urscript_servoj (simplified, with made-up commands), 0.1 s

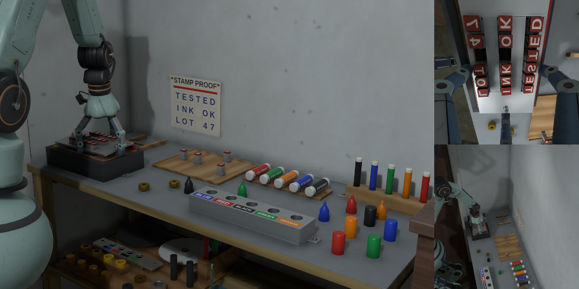R joints -27 15 128 -11 23 57, 333 184 74, 10 5 -99, 93 -35 7, 115, tips 0 -70 147, 58 32 147, -54 29 147. Torso joints 239. Base. Camera -409 -1071 517, 65 70 -29, 74 -68 1
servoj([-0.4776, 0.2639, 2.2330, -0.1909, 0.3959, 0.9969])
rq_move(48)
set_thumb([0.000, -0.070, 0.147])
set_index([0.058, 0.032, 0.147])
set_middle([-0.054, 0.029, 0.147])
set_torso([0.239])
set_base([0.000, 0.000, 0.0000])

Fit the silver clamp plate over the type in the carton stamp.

servoj([-0.4771, 0.2637, 2.2324, -0.1884, 0.3972, 0.9948])
rq_move(47)
set_thumb([0.000, -0.072, 0.147])
set_index([0.059, 0.033, 0.147])
set_middle([-0.055, 0.030, 0.147])
